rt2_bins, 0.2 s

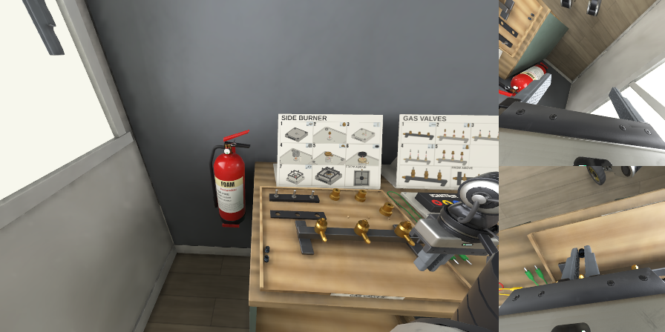R 123 -499 66, 0 0 -100, 52 85 0, 11. L 455 101 476, 0 0 -100, 0 100 0, 110. Base. Head -29 32. Camera 119 -43 462, 75 -41 -52, -48 -88 0

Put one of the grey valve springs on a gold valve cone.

0 148 111 150 128 128 128 233 128 128 128 128 128 128 0 128 128 128 128 128
